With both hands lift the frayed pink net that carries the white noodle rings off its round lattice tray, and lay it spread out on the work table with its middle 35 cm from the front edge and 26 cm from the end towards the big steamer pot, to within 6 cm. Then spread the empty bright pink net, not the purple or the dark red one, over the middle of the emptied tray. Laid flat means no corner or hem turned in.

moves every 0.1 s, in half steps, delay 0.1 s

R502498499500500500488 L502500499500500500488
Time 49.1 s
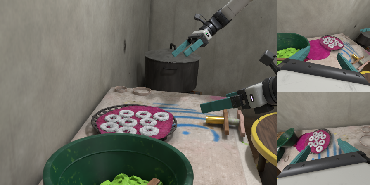C519 R548579616428556460468524592110e640488586 L555575458438546563572500570110e645475444

R492500503500504500500 L501502502499502498500
R477504508500508500460 L498508505499504496460
R454510514503516501460 L495518510497506492460
R430516523503526501460 L492528518495510487460
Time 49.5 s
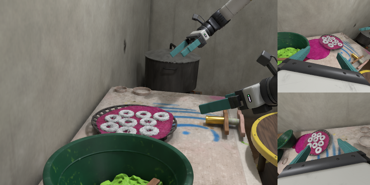C519 R542580618425556465474524594093e638489587 L555577460441549565573499568087e643475443

R416518526503532501460 L489532523494512483464
R414518527503536501478 L487534524494512483481
R419516523501538504500 L485534524492512484500
R426516518501538504500 L485532524491512486500
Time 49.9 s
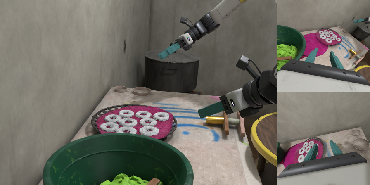C519 R523585624418556486498523597050e631492588 L551585465455559567579492561050e635477440

R434516511501538504500 L485530524491512486500
R441516506502538506500 L483528525492510488500
R448516502500536506500 L482528528490510491500
R454520497499536504500e442506461 L482528528490508491500
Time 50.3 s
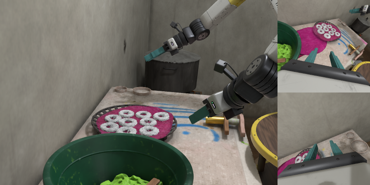C519 R509589626416553508524523594050e624494587 L547592471466567566583488554050e626479439

R461520493501538502500e426504435 L480526526490508491500
R466518487501538502500e420504418 L480524528491508493500
R476518487501534502500e422508413 L482520526492508494500
R483514489501528502500e430512410 L485516522492506496500
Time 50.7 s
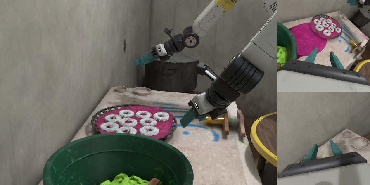C519 R501594623420552530547524585050e609495571 L542597478475574563586487550050e618481439

R490518489500524500500e424520393 L488514521492504496500
R491516486502524499500e414534361 L488512521493504498500
R491510480503528501500e412554332 L483516525493504498500
R489508476503532501500e422570324 L480518528493506498500
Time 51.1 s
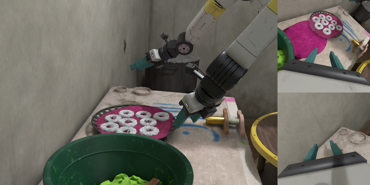C519 R499598620427552544562525574050e592501544 L539601483479578559587487548050e613483441

R491510469501534497500e439582335 L478518533493506498500
R495514463501536496500e459582355 L476518538491506499500
R502518457500536494500e476570385 L473520544491506499500
R507522453499536492500 L473518548492506501500
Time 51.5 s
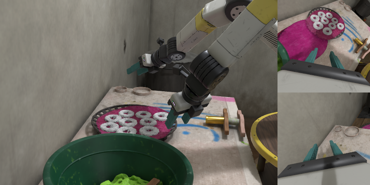C519 R497602612442555560580522556050e584516514 L533605491483581555589489544050e604486444

R512524451499536490500 L473518548492504503500
R517524447495534487500e501514472 L475518549493504505500
R520524442493532486500e503496501 L474516552493504505500
R521522441491532486500e500488519 L474514552495504504500
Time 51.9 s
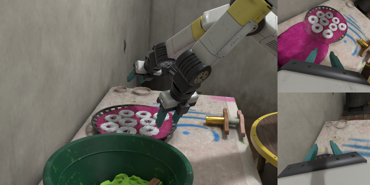C519 R500608600464562570593516533050e584519506 L526610502483584551591493541050e597489450

R523520441488532485500e495488534 L475514554496504506500
R525518438488530483500e491490541 L475514554496504508500
R526518437486528484500e489494546 L477514555498504507500
R527516439486526484500e485500548 L478512552499502504500
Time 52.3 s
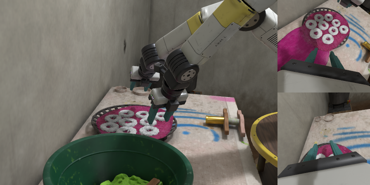C519 R505613586488571570599507510050e584516513 L520613514482585550592498538050e591493457

R522510454489522487500e486506537 L485508541499502504500
R515506469491514493500e488508526 L490504527
R509502484494508496500e491506516 L497502514
R505500496 L499500504501500502500
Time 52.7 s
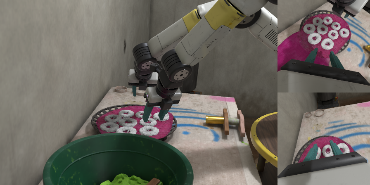C519 R509614579501575566600500498050e582517518 L517615521481585550593499537050e588495460

hold
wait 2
L502498499
R503498501
L504496499
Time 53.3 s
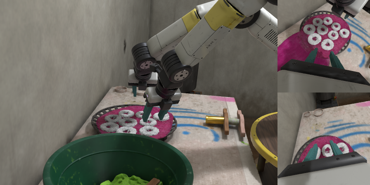C519 R509614579502575566600500498050e582517518 L517615521480584550593500537050e588495460

R504498501
hold
hold
R502514516e490510519 L499512504
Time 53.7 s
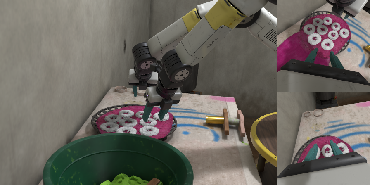C519 R509614579502575566600500498050e582517518 L517615521480584550593500537050e588495460

R501530533e481516536 L497528510
R501544551e476522551 L494540513
R501550555e474526558 L494546513
R502550552e476530553 L497546514
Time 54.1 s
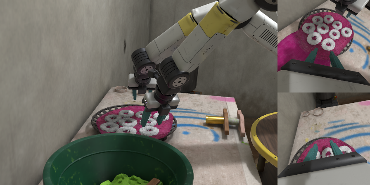C519 R509624588502575566600499498050e578520528 L516623523480584550593500537050e582500461

R500548542e479532535 L495542510
R502542523 L498536505
R502532506 L501532502
R502524499 L503526501
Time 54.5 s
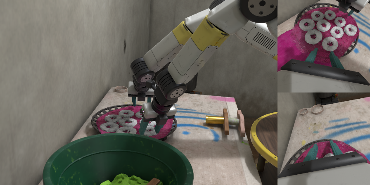C519 R508633594502575566600499498050e574526533 L515632525480584550593500537050e576506460

R503518501 L502520499
R503510501
R502504499
L503510497
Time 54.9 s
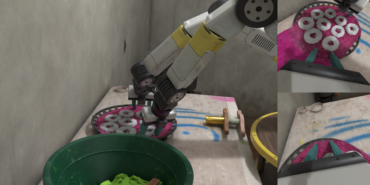C519 R508635594502575566600500498050e573527533 L515633525480584551593500537050e574508459

hold
R502504499501500502490 L505510496497500499490
R502508499501500502490 L504514494497500499490
R502512499498500501490 L504520494498500501490
L504520494497500499490
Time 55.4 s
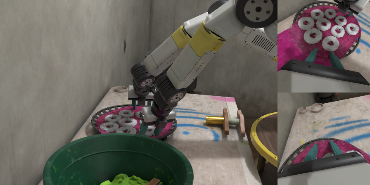C519 R508635594502575566600500497050e573528532 L514634525480584551593500537040e574509458

L506518492497500497490
R503512501498500501490 L506518492497500499490
R503512501498500501490 L507516491497500499490
R503512501500500500490 L507516491495500498490
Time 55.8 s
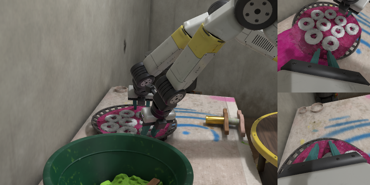C519 R508635594502575566600500497040e573528533 L514634526479583552593500537022e573509457

L507516491495500498490
R504512501498500501500 L507516491497500497490
R504512501498500501490 L509516490497498497494
R504512501498500501490 L509514490497498497494
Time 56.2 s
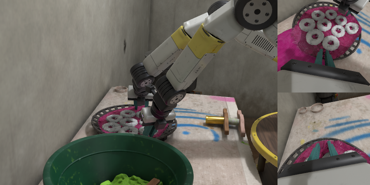C519 R508635594502575566600500497023e573528532 L514634526479583551593501536006e573509458

R504512501498500501490
R504512501498500501490
R503510501498500501493
R504502501498500501493 L508508493
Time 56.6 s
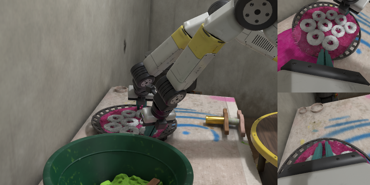C519 R508635594502575566600500497005e573528532 L514634526479583552593500537003e573509458

R506492498 L507498495
R506478498 L507484502
R506464498 L506468506
R506456498 L506462511
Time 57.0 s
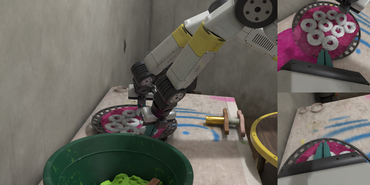C519 R509633593501576566600500497004e575524533 L515632526480584551593500537003e576506461

R506458498500500500495 L505464509
R506466498 L503470508
R506478498 L502478506
R502488499 L503488503
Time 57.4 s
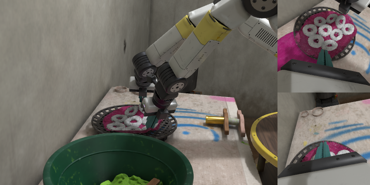C519 R509625593501576565600500498002e578519533 L515625528480584550593500537003e580502464

hold
R503498501
L502498499
hold
hold
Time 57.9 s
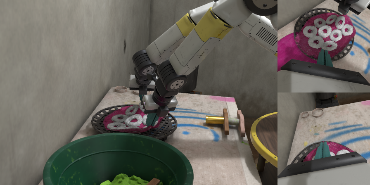C519 R509624593501576565600500497002e578519533 L515624528480584550593500537002e581501464

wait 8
R508498510 L508500510
R516500522 L516502520
R524500536 L524504532
R529500545 L527504541
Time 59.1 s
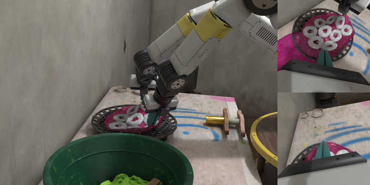C519 R512624596501576565600500497002e579518535 L517625531480584550593500537002e581501466

R530502549 L530506549
R531506551 L533506550
R534510554 L533506550
R535510556e498504518 L535504551
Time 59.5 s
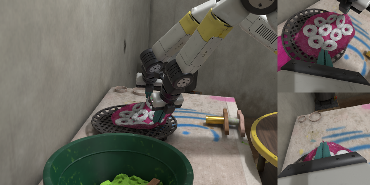C519 R518626607501576565600500497002e580516540 L524626542480584550593500537002e581502472

R535512556 L537504555
R537514555 L537504557
R537514557 L537504555
R535512557 L537504555
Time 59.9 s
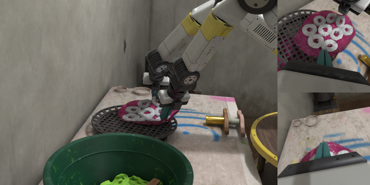C519 R525629620501576565600500497002e580516545 L532628555480584550593500537002e582502479

R535512556 L537504555
R535514557 L535504556
R537516557 L535502556
R537516555 L536502553
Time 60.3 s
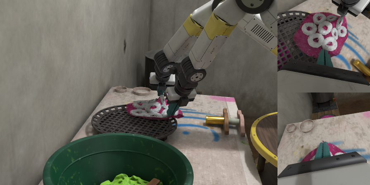C519 R533633633502576565600500497002e580517551 L539629567480584550593500537002e584503489

R534514554 L536500553
R534514554 L535498551
R533514552 L531504546
R529512545 L527510541
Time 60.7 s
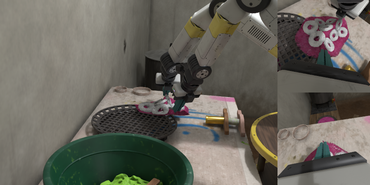C519 R540636646502576565600500497002e580519558 L547629580480584550593500537002e588504498

R525508540 L528516537
R524506538 L527518533
R524504538 L524520532
R524504538 L522520532
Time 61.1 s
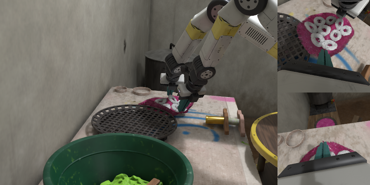C519 R546639655502576565600500497002e580521563 L552634588480584550593500537002e588507505

R524506536 L524520532
R524506538 L524520532
R524506538 L524520532
R524506536502500499500 L524520532
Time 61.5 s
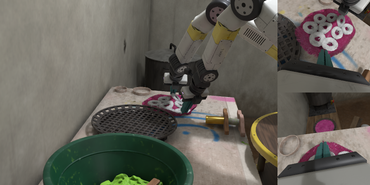C519 R551641664502576565600500497002e581524569 L557639596480584550593500537002e589512511

R518504527 L520516525
R514502521 L514510516
L509504507
R503498501
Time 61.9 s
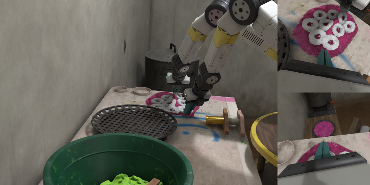C519 R554642670502575566600500497002e581525572 L561642601480584550593500537003e589515515

hold
hold
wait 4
L501500496
hold
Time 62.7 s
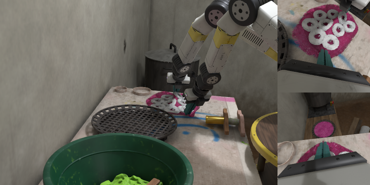C519 R554642670502575566600500497002e581525572 L561642601480584550593500537002e589515515

hold
hold
R503506501500500500540 L502508495500500500540
R503512501500500500540 L502514495500500500540
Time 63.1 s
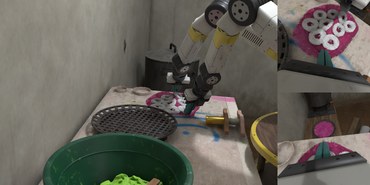C519 R554643670502575566600500497002e581526572 L561643601480584550593500537003e588516514

R501510502500500500540 L502510495500500500540
R502504499500500500540 L502506495500500500540
R502502499500500500540 L501506497500500500524
R501502497500500500537
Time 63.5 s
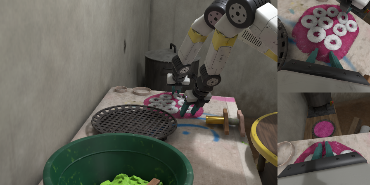C519 R554643671502575566600500497036e580527573 L561643601480584551593500537051e586517513

hold
hold
hold
hold
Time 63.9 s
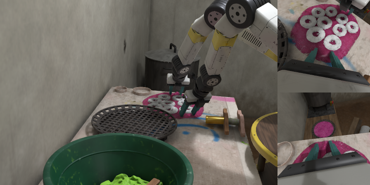C519 R554643671502575566600500497051e580527572 L561643601480584551593500537051e586517513

hold
hold
R499502490 L498506488
R493504481 L493506481
R487504469e487506477 L487506471
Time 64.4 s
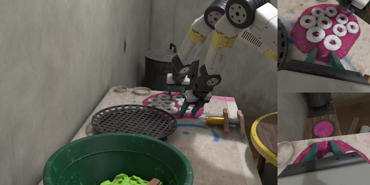C519 R554643670502575566600500497051e580527571 L560643600480584551593500537051e585517512

R484504461 L485508463
R481504460 L483508459
R484504461 L486508460
R488504466 L488508466
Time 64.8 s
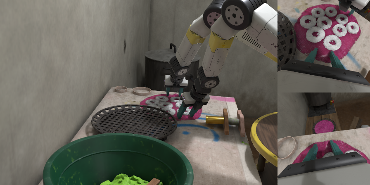C519 R550643663502575566600500497051e578527565 L557643593480584551593500537051e580517504

R491504474 L491508474
L496508484
hold
hold
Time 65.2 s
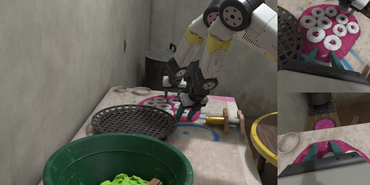C519 R549643659502575566600500497051e577526563 L555643590480584551593500537051e578517502

R500490494 L499494492
R500472494 L497474491
R501442496500498500500 L492444490
R500422494 L486424484500498500500
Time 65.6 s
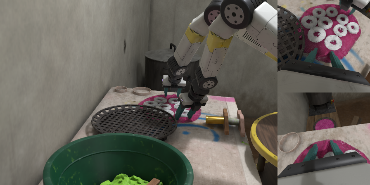C519 R548639659502575566600500497051e581521563 L554640588480584550593500537052e583511502

R495424487498494501500 L469424473500494500500
R491434482498492501497 L452434462501490502500
R485446476499490498500 L438446450501486502500
R481456471499486498500 L429458443501484502500
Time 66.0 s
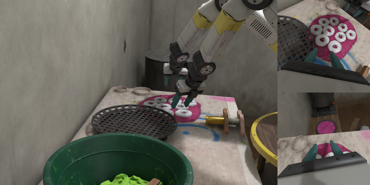C519 R546624656498576565600500502051e589509563 L545624582477584550591500542052e595499500

R478468463500484500500 L426468442501482502500e505490485
R474478458497480499496 L423478438501478502500e495496485
R471486453497478499500 L420488435501476502500
R467490450497476499497 L420492435501476504500
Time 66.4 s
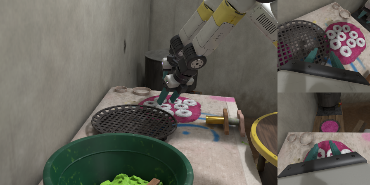C519 R541618648490577563599499516044e594503560 L528618569469583546583500556052e595498496

R465494444497474499500 L417494434501474504500
R461496439497472499496 L417496434501474504497
R460498436497470499500 L420496435501474504500
R457498433497468499497 L419498433503470503500
